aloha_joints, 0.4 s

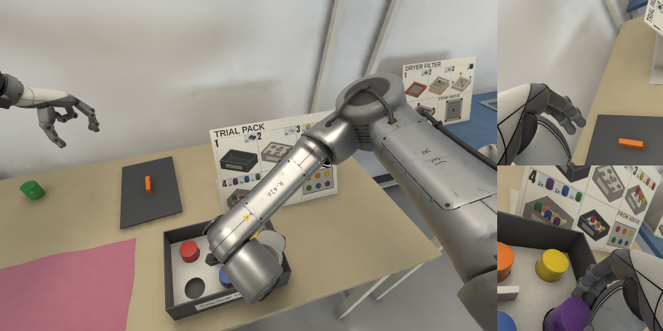R joints 90 20 -105 124 -127 97 -26, 394 -43 77, 0 0 -100, 91 -42 0, 45, tips 14 20 133, 26 81 136, 7 81 136, -11 47 60. L joints 102 91 -110 105 110 -36 -5, 644 440 302, 0 -1 -100, -86 50 0, 68, tips 12 -9 134, 26 -93 136, 6 -93 136, -11 -43 72. Torso joints 803. Base. Head -1 44. Camera 138 2 665, 72 -2 -69, -2 -100 0
[1.786, 1.583, -1.915, 1.835, 1.918, -0.625, -0.079, 0.66, 0.012, -0.009, 0.134, 0.026, -0.093, 0.136, 0.006, -0.093, 0.136, -0.011, -0.043, 0.072, 1.562, 0.345, -1.836, 2.164, -2.211, 1.688, -0.453, 0.43, 0.014, 0.020, 0.133, 0.026, 0.081, 0.136, 0.007, 0.081, 0.136, -0.011, 0.047, 0.060, 0.803, 0.000, 0.000, 0.000, -0.024, 0.764]

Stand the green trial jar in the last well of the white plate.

[1.680, 1.580, -2.025, 1.741, 1.675, -0.463, 0.244, 0.66, 0.011, -0.009, 0.134, 0.026, -0.093, 0.136, 0.006, -0.093, 0.136, -0.011, -0.043, 0.072, 1.686, 0.491, -1.751, 2.273, -2.097, 1.663, -0.541, 0.65, 0.012, 0.009, 0.134, 0.026, 0.092, 0.136, 0.007, 0.092, 0.136, -0.011, 0.045, 0.068, 0.803, 0.000, 0.000, 0.000, -0.024, 0.764]
